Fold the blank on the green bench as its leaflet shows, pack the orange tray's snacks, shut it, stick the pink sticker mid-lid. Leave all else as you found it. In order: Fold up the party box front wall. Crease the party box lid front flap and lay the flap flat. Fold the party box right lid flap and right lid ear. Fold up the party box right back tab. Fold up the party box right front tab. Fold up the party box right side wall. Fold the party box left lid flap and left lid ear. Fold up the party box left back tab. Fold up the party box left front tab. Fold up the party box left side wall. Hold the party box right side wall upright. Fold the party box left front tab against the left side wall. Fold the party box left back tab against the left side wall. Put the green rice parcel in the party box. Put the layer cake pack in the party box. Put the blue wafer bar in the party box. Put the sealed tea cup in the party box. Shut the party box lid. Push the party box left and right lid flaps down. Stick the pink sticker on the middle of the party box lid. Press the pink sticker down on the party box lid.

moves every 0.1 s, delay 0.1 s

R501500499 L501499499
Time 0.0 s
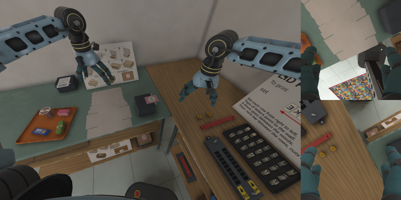C547 R554580331500600500402500519112t519434631i519566631m481566631r481434631e604524273 L442571354500600500598500481112t519566631i519434631m481434631r481566631e399528291 E511547

R501502499 L501502499
R500509499e499510501 L501509499e501509501
R500518499e499519501 L500518498e501518501
R500527498e499527501 L500526498e501526501
R501529499e500530501 L500529499e501529501
R501527499e500529501 L501527499e501528501
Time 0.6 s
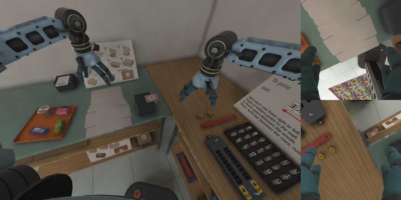C547 R554581332500600500402500519112t519434631i519566631m481566631r481434631e604524274 L442571354500600500598500481112t519566631i519434631m481434631r481566631e399528291 E511547

R501520499e499523500 L501520499e502523501
hold
hold
hold
hold
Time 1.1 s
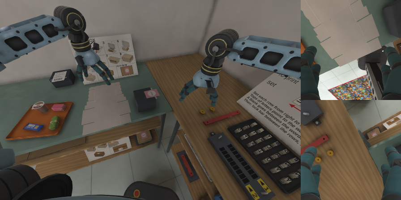C547 R554580332500600500402500519112t519434631i519566631m481566631r481434631e604523273 L442570354500600500598500481112t519566631i519434631m481434631r481566631e399528291 E511547

hold
E489507
E470519
E455529
E458527
hold
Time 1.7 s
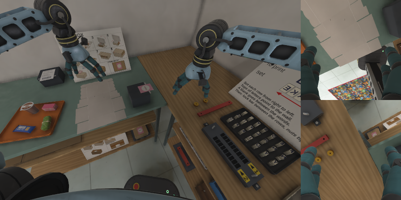C551 R545579337500600500400500510112t519434631i519566631m481566631r481434631e600522284 L430569348500600500600500491112t519566631i519434631m481434631r481566631e394527282 E505551

hold
hold
hold
hold
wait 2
B502501503
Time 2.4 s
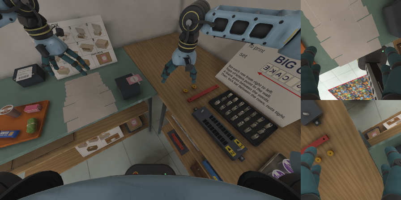C554 R535578341500600500400500500112t519434631i519566631m481566631r481434631e595521294 L420568342500600500600500500112t519566631i519434631m481434631r481566631e389526273 E500554

B509505512
B519511525
B529517538
B537522549
B544526558
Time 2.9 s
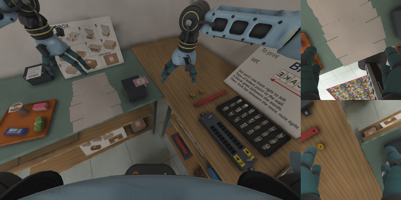C554 R534578342500600500400500500112t519434631i519566631m481566631r481434631e593521295 L420568343500600500600500500112t519566631i519434631m481434631r481566631e388526275 E500554

B548530564
B550531568
B550532568
B549531566
B546528562
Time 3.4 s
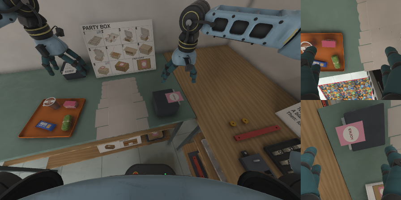C554 R535578341500600500400500500112t519434631i519566631m481566631r481434631e594521293 L420568342500600500600500500112t519566631i519434631m481434631r481566631e389525273 E500554

B540524555
B533520544
B524514532
B515508520
hold
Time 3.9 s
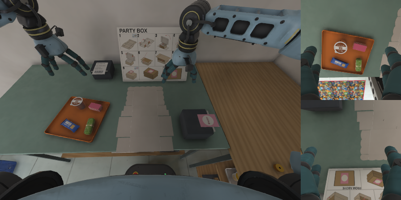C555 R535578341500600500400500500112t519434631i519566631m481566631r481434631e596521292 L420569342500600500600500500112t519566631i519434631m481434631r481566631e390525271 E500554

hold
hold
R500500499
hold
hold
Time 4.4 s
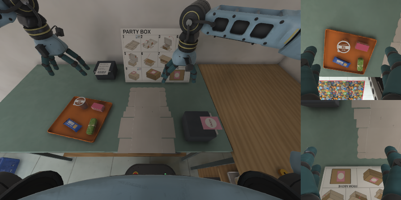C554 R535578341500600500400500500112t519434631i519566631m481566631r481434631e594521294 L420568342500600500600500500112t519566631i519434631m481434631r481566631e389526273 E500554

hold
hold
hold
hold
hold
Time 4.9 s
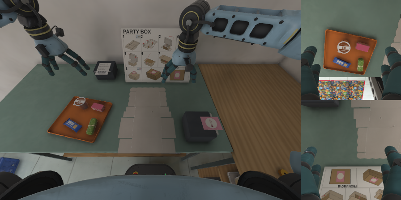C554 R535578341500600500400500500112t519434631i519566631m481566631r481434631e595521294 L420568342500600500600500500112t519566631i519434631m481434631r481566631e389526273 E500554

R499500498500499501500
R495502496499496503500
R487504491497491508500e500502501
R477507486495485513500e500503501
R466509480494480520500e501504501
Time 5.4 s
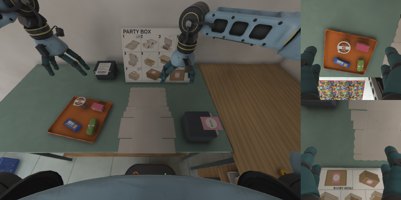C554 R532579340495600498400495494112t519434631i519566631m481566631r481434631e595522294 L420568342500600500600500500112t519566631i519434631m481434631r481566631e389526273 E500554

R456509475494475526500e501506502
R447505471495471534500e503508502
R440500468497470540500e504510502
R436493468500471546500e505511501
R435485471505476551500e506513501
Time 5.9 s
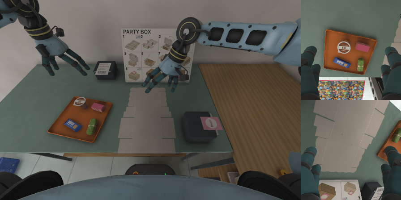C554 R511582329460590483419456461112t519434631i519566631m481566631r481434631e595524294 L420569342500600500600500500112t519566631i519434631m481434631r481566631e389526273 E500554

R437478479510483553500e508514500
R443473491516492553500e508515500
R452475505520502549500e507517501
R464481520524512541500e508517500
R478493531526522530500e508518500
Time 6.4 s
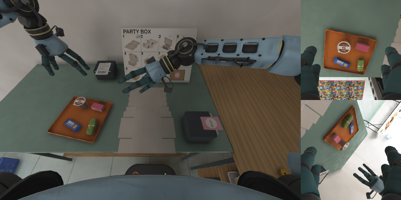C554 R486572324413547484472427438112t519434631i519566631m481566631r481434631e597528295 L420568342500600500600500500112t519566631i519434631m481434631r481566631e389526273 E500554

R490507537527528516500e507516500
R497522534526531501500e501515503
R500534522524528485500e494512506
R500542503521521472500e485509510
R503550480516511459500e480506512
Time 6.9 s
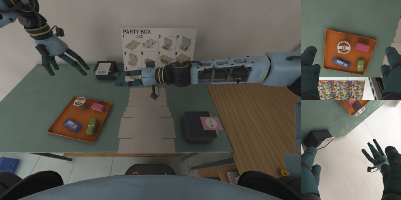C554 R480576338411534530456448427112t519434631i519566631m481566631r481434631e598533295 L420568342500600500600500500112t519566631i519434631m481434631r481566631e389525273 E500554

R509555457511500450500e477504513
R519556438506488445500e476503512
R529551426501478443500e475501511
R537543421497471445500e476500510
R543532421494466449500e478502509
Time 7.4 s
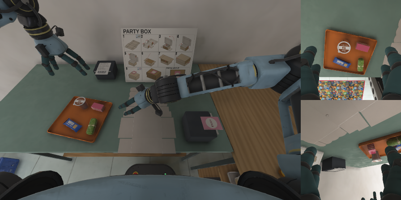C554 R487598320447578533443497418112t519434631i519566631m481566631r481434631e591535300 L420568342500600500600500500112t519566631i519434631m481434631r481566631e390525273 E500554

R545522427492465454500e479501508
R544513436491466461500e481503506
R539506448491470468500e484502505
R532501461492476475500e487502504
R522499473493483483500e490501503
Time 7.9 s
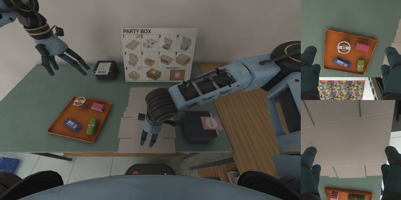C554 R504606293489599510487509401112t519434631i519566631m481566631r481434631e584536303 L420568342500600500600500500112t519566631i519434631m481434631r481566631e390525273 E500554

R513499484496490490500e494501502
hold
R503500497499498498500
hold
R501499499
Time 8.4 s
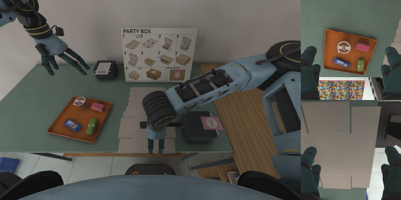C554 R509606288500600505500505400112t519434631i519566631m481566631r481434631e581536303 L420568342500600500600500500112t519566631i519434631m481434631r481566631e390525273 E500554

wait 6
R501500499
hold
hold
hold
R501501498t500508500i500492500m500492500r500508500 L514507492500500497500t500492500i500508500m500508500r500492500
R501503496t500512500i500488500m500488500r500512500 L526516486500500495500t500488500i500512500m500512500r500488500
R501504495501500500500t500512500i500488500m500488500r500512500 L536522481500500492500t500488500i500512500m500512500r500488500
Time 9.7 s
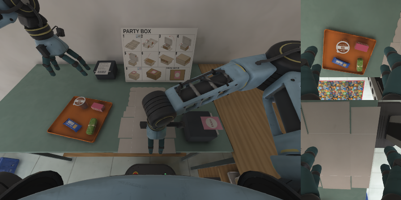C554 R509606288500600505500505400108t519438631i519563631m481563631r481437631e581536303 L422569341502600500600498500108t519562631i519437631m481437631r481563631e389526273 E500554

R501505494t500511500i500489500m500489500r500511500 L539525479500500491500t500489500i500511500m500511500r500489500
R501505494t500511500i500489500m500489500r500511500 L540525478500500491500t500489500i500511500m500511500r500489500
R501505495501500500500t500511495i500489497m500489497r500511497 L540526477500500491500t500489500i500511500m500511500r500489500e495507496
R501505495t500511489i500489492m500489492r500511492 L540526477500500491500t500489500i500511500m500511500r500489500
R501505495t500517482i500487486m500487486r500513486 L541526478500500490500t500489500i500511500m500511500r500489500
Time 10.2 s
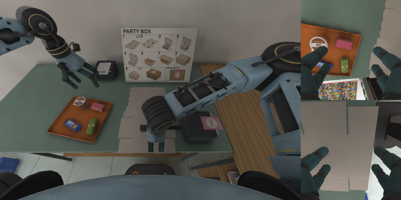C554 R509608286500600506500506400072t519457629i519545630m481545630r481455630e580537304 L438580334513599500599487500073t519544631i519454631m481454631r481546631e387530271 E500554

R501505494501500500500t500514485i500485483m500485483r500515483 L541526478500500490500t500489500i500511500m500511500r500489500
R501505495t500510489i500487486m500487486r500513486 L540526478500500490500t500488500i500511500m500511500r500489500
R501505495501500500500t500503496i500494493m500494493r500506493 L540526478500500490500t500488500i500512500m500512500r500488500
R501505495t500502498i500496496m500496496r500504496 L540526478500500491500t500487500i500512500m500512500r500488500
R501504494501500501500i500497499r500503499 L541526478500500491500t500487500i500513500m500513500r500487500
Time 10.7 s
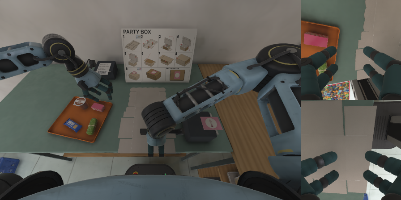C554 R509611284500600507500507400039t519473611i519528613m481528613r481472613e579538304 L454591325525597500597475500041t519527631i519470632m481470632r481530632e386533271 E500554

R501504494t500506497i500491496m500491496r500509496 L541526478500500490500t500494500i500513500m500513500r500487500
R501505494501500500500t500502499i500497499m500497499r500503499 L541526478500500490500t500494500i500506500m500506500r500494500e505504509
R500505495501500500500t500505497i500492496m500492496r500508496 L539525479500500490500i500506499m500506499r500494499e507504511
R500505495t500497501i500504500m500503500r500496500 L533520484500500493500t500495498i500506498m500506498r500495498e507504512
R501505495501500500500 L525516490500500495500t500490496i500514495m500514495r500486495e506505511
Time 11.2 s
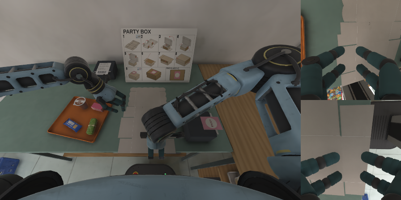C554 R509613282500600508500508400028t519478609i519521610m481522610r481479610e578539305 L470601317537593500593463499016t519515631i519483631m481483631r481518631e388536274 E500554

R501505494501500500500 L520512496500500496500t500497499i500504499m500504499r500496499e508504512
R501505495m500503501 L517511498500500497500t500495498i500508497m500508497r500492497
R500505495501500500500 L517510499500500497500t500505502i500495502m500495502r500505502
R501505495501500500500 L516510499500500497500t500505502i500495502m500495502
R501505494 L516509499
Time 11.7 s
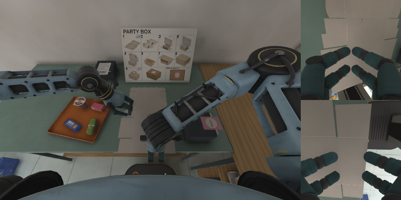C554 R509615281500600510500510400036t519474610i519526610m481526611r481474610e576540305 L478606315541591500591459500004t519511630i519490629m481490629r481510629e391537279 E500554

R501505494501500500500 L516509499500500498500
R500504494 L516509499500500498500r500501501
R500504495501500500500 L516509499501500497500
R501505495 L516510499501500497500
R501505495501500501500 L516510499
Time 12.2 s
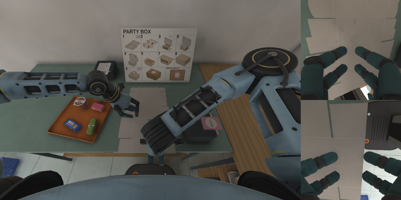C554 R509617279500599511500511401036t519474610i519526610m481526611r481474610e574541305 L484610316544590499590456499012t519515631i519486631m481486631r481515631e394538284 E500554

L516510499500500498500
L516509499500500498500
L516509499500500497500
L515510499
L511512499
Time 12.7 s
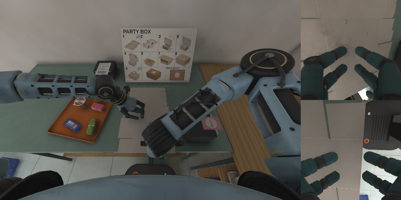C554 R509618278500599511500511401036t519474610i519526610m481526611r481474610e574542306 L491615316547588499588453499012t519515631i519486631m481486631r481515631e398540288 E500554

L506514500
L503515499
L501515499
L500511499
hold
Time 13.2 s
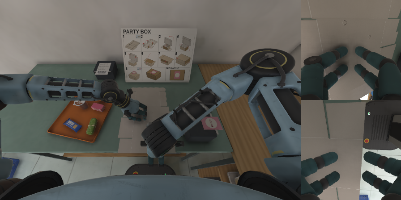C554 R509618278500599511500511401036t519474610i519526610m481526611r481474610e574542306 L493620316548588499588452499010t519515631i519488630m481488630r481515631e401543290 E500554

Li500496502m500496502
hold
Li500493504m500493504
R501500499 Li500492504m500492504
R502506499 Li500491504m500491504
R503517498501500499500 Li500490504m500490504
R504523498 Li500489504m500489504
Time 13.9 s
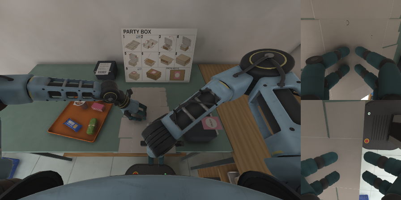C554 R509618278500599511500511401036t519474610i519526610m481526611r481474610e574542306 L493620316548588500588452499008t519515631i519490629m481490629r481515631e401544291 E500554

R503522498 Li500488504m500488504
R502515501 Li500487504m500487504
R501507505 Li500486505m500486505
R501502508 Li500486505m500486505
R501500510 Li500485505m500485505
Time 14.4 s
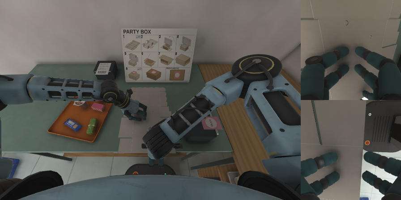C554 R510626278501599512500512401036t519474610i519526610m481526611r481474610e572546306 L493620316548588500588452499009t519515631i519489630m481489630r481515631e401543291 E500554

R501495509 Li500485504m500485504
R501486508 Li500484504m500484504
R501479508
R500473510i500499499 Li500484504m500483504
R500473515 Li500484504
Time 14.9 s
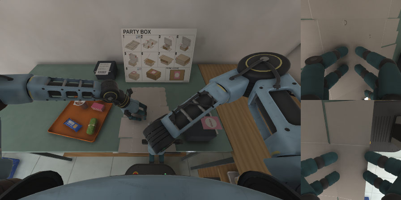C554 R510623281500599512500512401038t519474610i519528612m481528612r481474610e574543306 L493620317548588500588452499011t519515631i519488631m481488630r481515631e400543291 E500554

R499475519m500498498 Li500483504m500483504
R499479524i500498498
R500483527 Lm500482504
R500488530 Li500483504
R500494532 Lm500482504
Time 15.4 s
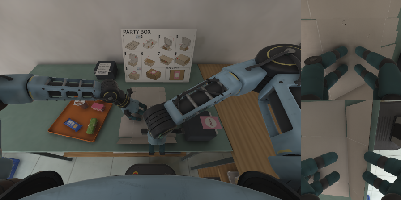C554 R510612288500599511500511401036t519474610i519526610m481526610r481474610e579538305 L493620317548588500588452499011t519515631i519487631m481487631r481515631e400543291 E500554

R500499533 Li500483504
R500504532 Li500482504m500481504
R500510528499500500500i500502502m500502502
R500515523497500500500
R500519517494500500500m500501501 Lm500480504
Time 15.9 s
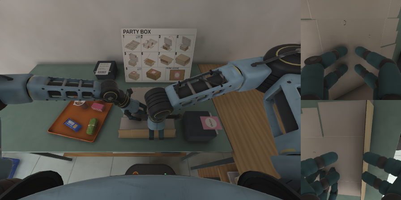C554 R510612300501599511500511401035t519474610i519525610m481525609r481474610e583538304 L493620316548588500588452499011t519515631i519487631m481487631r481515631e400543291 E500554

R500523510491500500500e501513501 Li500481504
R500523505488500501500e500514501 Lm500480504e503501502
R500521502486500501500
R500516501487500501500 Li500481504m500479504
hold
